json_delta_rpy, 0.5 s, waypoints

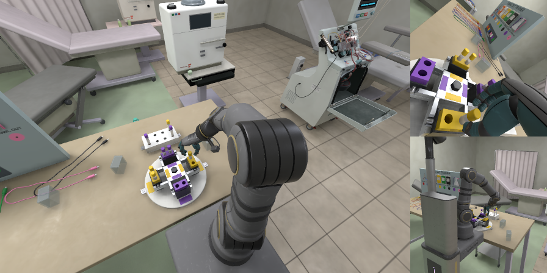R 379 -2 125, 1 3 -100, 54 84 3, 28, tips 12 19 104, 18 60 105, 3 60 105. Base. Camera 9 122 672, 58 -30 -75, -46 -89 0

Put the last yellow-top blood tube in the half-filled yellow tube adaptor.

{"arm": {"position": {"x": 21.7, "y": 1.4, "z": 30.8}, "rotation": {"roll": 0.0, "pitch": 0.0, "yaw": -1.5}, "grip": 0.36, "thumb": {"thumb_x": 0.2, "thumb_y": -0.2, "thumb_z": 0.0}, "index": {"index_x": 0.0, "index_y": 0.1, "index_z": 0.0}, "middle": {"middle_x": 1.0, "middle_y": -1.0, "middle_z": 0.0}}, "base": {"forward": 0.2, "left": -0.2, "turn_left": 0.0}}
